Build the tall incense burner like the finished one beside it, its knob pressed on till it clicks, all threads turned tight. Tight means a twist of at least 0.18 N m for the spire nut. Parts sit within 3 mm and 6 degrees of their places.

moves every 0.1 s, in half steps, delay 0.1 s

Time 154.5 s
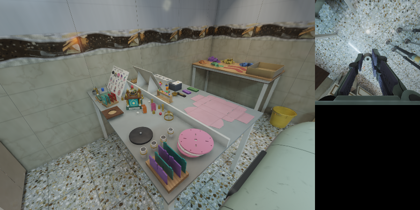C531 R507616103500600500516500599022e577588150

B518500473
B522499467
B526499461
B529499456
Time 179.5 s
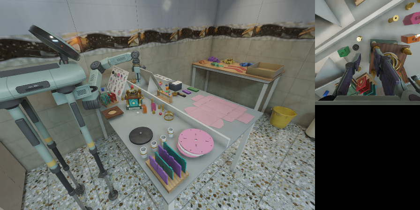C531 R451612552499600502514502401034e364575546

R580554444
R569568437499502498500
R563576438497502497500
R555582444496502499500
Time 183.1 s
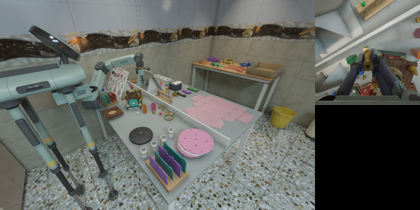C531 R457613554504597526514525404017e367577546

R392502545493500502500
R393504541491500502500e404518486
R393506541491500502500e408514479
R388506542491500502500e411522478
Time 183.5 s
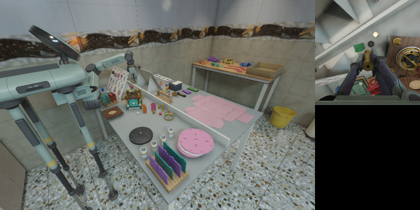C531 R434612564503597523514522403017e346580545

R388506542491500502500
R388506544491500502500
R388506544491500504500e430516466
R390506542491500504500e436506461
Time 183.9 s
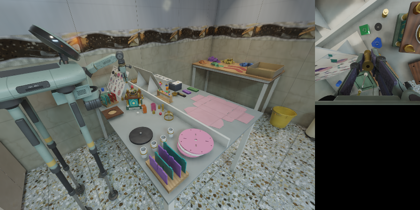C531 R410613574503599516514516402017e328586540

R393504541491500502500e442490452
R388506542491500502500e449494456
R388504542491500502500
R390506542491500502500e467500469
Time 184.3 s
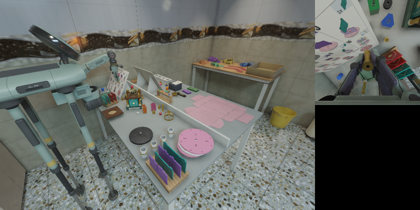C531 R386614583502600509513509401017e315586531

R392506543493500502500e473488466
R392504543493502502500e479496476
R400508539493502502500
R411516533493500502500
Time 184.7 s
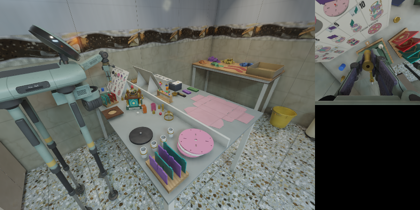C531 R362616593501600503512502401017e308586525

R440518524
R466516514
R488510505500500502500
hold
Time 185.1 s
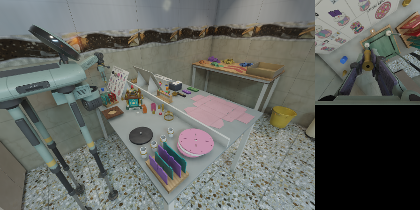C531 R348619598500600499512499401017e306589524

hold
R500498500
hold
hold
R502516500e496494491
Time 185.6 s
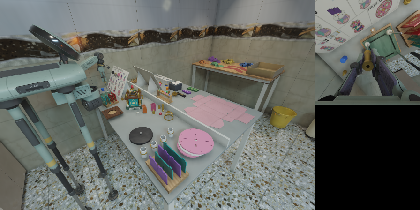C531 R347620598500600499512499401017e306589524

R502536500e491492485
R500548500e487506486
R500552500e486516490
R500560500e486526497
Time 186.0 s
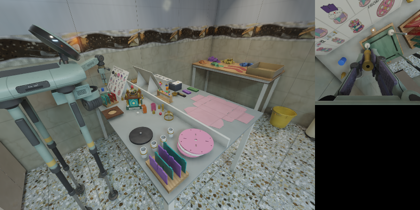C531 R348626598500600499512499401017e305589523

R500562500
R500558500
R500550500502500500500
R500534500
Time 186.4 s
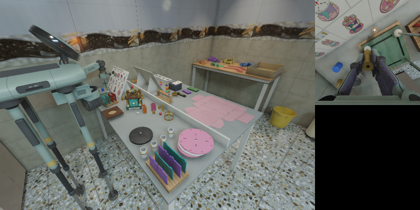C531 R347639598500600499512499401017e302594522

R500518500
hold
hold
hold
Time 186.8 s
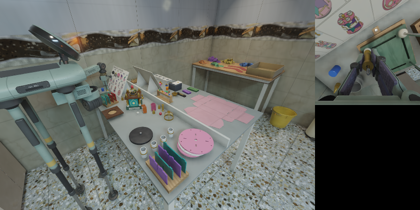C531 R348644598499600500512500401017e301597522

R500500500500500500516
hold
hold
hold
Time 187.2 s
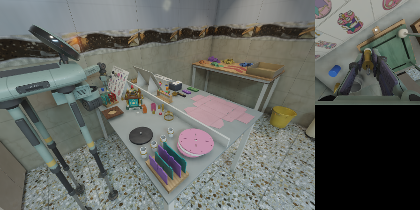C531 R347644598499600500512500401026e301597522

hold
hold
R500470500
R500418500
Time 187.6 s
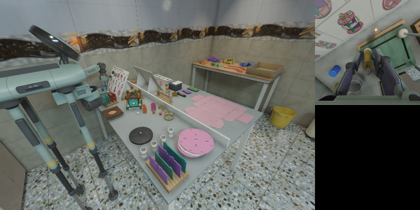C531 R347644598499600499512500401034e301597522

R500382500
R500378498
R500398500
R500426500e521474507
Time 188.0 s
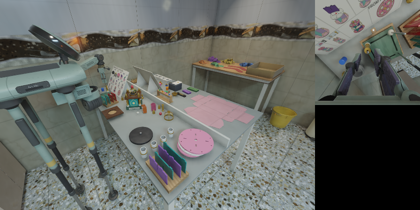C531 R347620598500600500512500401034e306587522

R500458500e512494509
R500486500
hold
hold
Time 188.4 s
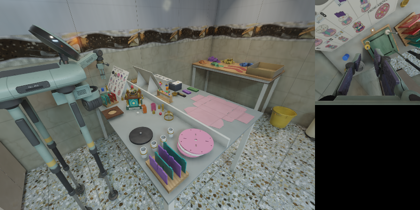C531 R347612598499600500512500401034e309584524

hold
hold
R500502500
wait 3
Re499510506
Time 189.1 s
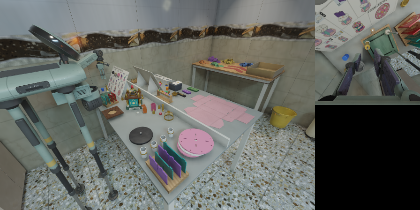C531 R347613598499600500512500401034e308584524

Re499526514
Re499536518
hold
hold
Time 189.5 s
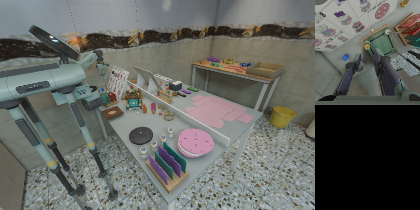C531 R347613598500600500512500401034e308588526

hold
hold
R500500502 B501497500
B503492500
B505486499
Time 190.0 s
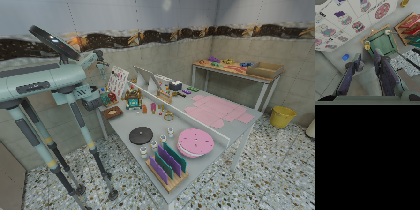C531 R348613598500600500512500401034e309589526

B507481499
B508477498
B509474498
B511470498
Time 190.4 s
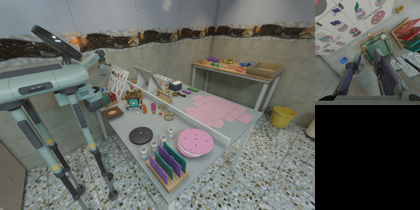C531 R355613594499600500512500401034e316589522

B513466498
B514463498
B514461498
B515459497
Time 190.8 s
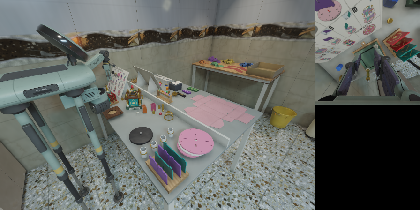C531 R369613586499600500511500401034e330589514

B516457497
B516457497
B515458498
B515458498
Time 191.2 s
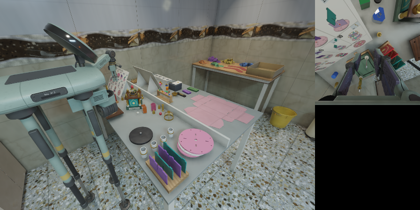C531 R388613576499600500510500401034e347589504

B515458497
B515460497
B514462498
B513465498
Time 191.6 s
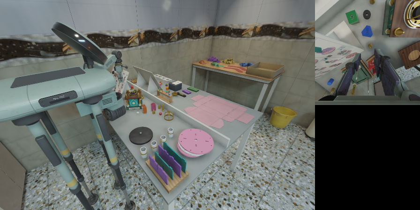C531 R405613565499600500510500400034e364589494

B512469498
B510473498
B509476499
B507480499
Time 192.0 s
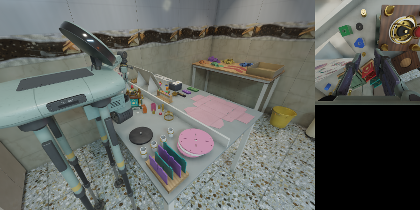C531 R419613557499600500509500400034e377589486

B505486499
B503491499
hold
hold
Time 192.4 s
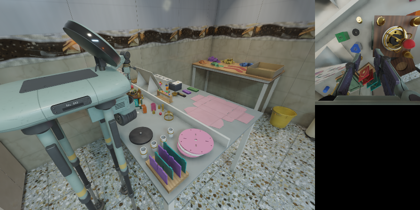C531 R425613553499600500509500400034e384589483

hold
hold
hold
R548506508500492500500e523474508
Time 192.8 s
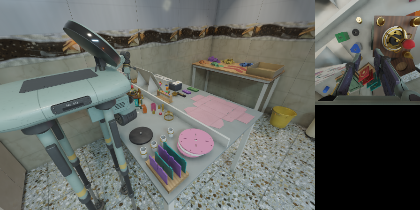C531 R425613553499600500509500400034e384589483

R596512518500484500500e547470526
R617512519500482500500
R617514519500482500500
R614512521502480500500
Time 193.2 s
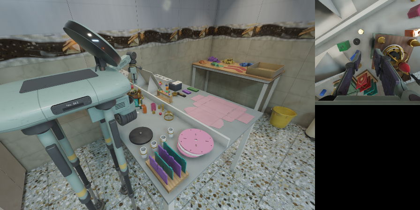C531 R442615556499600499518499402034e392585488

R612512520502482499500
R615514519500482498500
R615514519500482498500
R612514520502482500500
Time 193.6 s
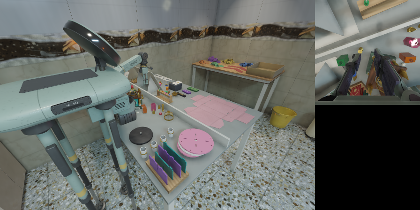C531 R463617559499600500530500405034e409584497

R614514521502480500500
R614514521502480499500
R614514521500482498500
R612514520500482498500
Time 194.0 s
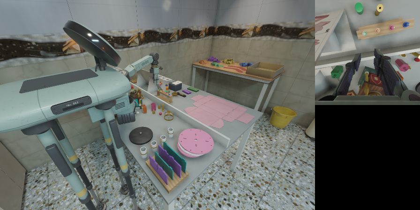C531 R492621564499600500545500411034e430585504

R611516520502482499500
R603524518502484500500
R583538515502486500500
R557560510
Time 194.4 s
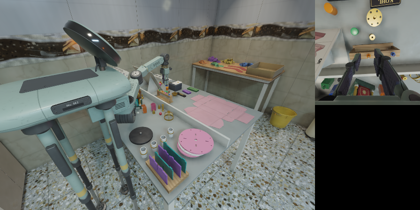C531 R515624568499600499556500417034e456588505

R531576508502496499500
R509568504
R501548502
R500524500
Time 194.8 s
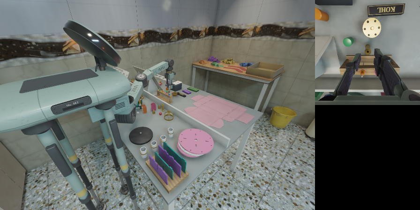C531 R524638569500600500560500420034e462595506

hold
hold
hold
hold
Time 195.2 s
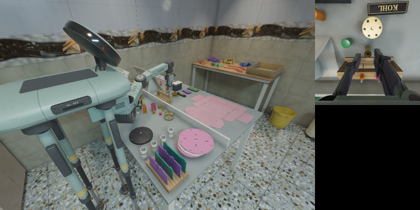C531 R524641569500600500560500420034e460596506

R500500502
hold
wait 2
R500530498
R500560494
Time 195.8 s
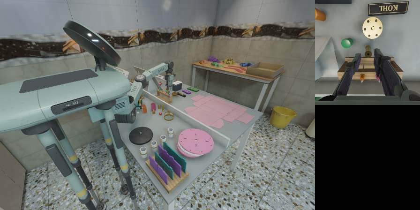C531 R524641569500600500560500420034e460596506

R499568496
R500554500
R500538500
R500522500500500500476
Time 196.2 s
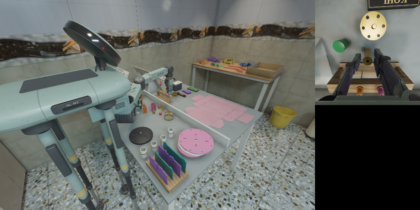C531 R524654569500600500560500420034e457602508

R500510500
R500506500
hold
hold
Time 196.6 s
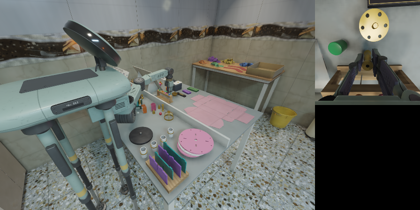C531 R524657569500600500560500420019e456604509

R498450500
R497400497
R490378491502506499500
R478384488505514497500
